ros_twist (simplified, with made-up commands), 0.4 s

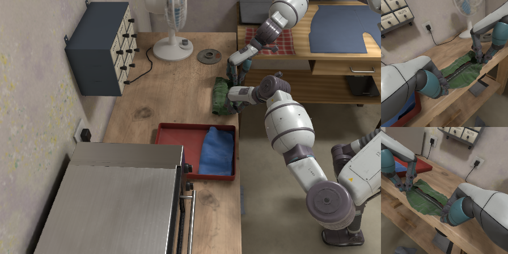R 640 -212 857, 8 21 -97, 96 24 13, 0, tips 20 49 154, 27 64 155, 6 60 154. L 639 -36 856, 7 -21 -97, -96 26 -13, 0, tips 19 -50 154, 30 -63 155, 6 -63 154. Base. Camera 700 984 1855, 9 -67 -74, -100 -9 -4

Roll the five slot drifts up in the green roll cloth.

right_twist: {linear: {x: 0.016, y: -0.009, z: 0.012}, angular: {x: 0.02, y: 0.08, z: -0.07}}
right_gripper: {position: 0.000}
right_thumb: {thumb_x: 0.000, thumb_y: 0.000, thumb_z: 0.000}
right_index: {index_x: 0.000, index_y: 0.000, index_z: 0.000}
right_middle: {middle_x: 0.000, middle_y: 0.000, middle_z: 0.000}
left_twist: {linear: {x: 0.009, y: 0.009, z: 0.015}, angular: {x: 0.01, y: 0.10, z: 0.07}}
left_gripper: {position: 0.000}
left_thumb: {thumb_x: 0.000, thumb_y: 0.000, thumb_z: 0.000}
left_index: {index_x: 0.000, index_y: 0.000, index_z: 0.000}
left_middle: {middle_x: 0.000, middle_y: 0.000, middle_z: 0.000}
cmd_vel: {linear: {x: 0.000, y: 0.000}, angular: {z: 0.000}}
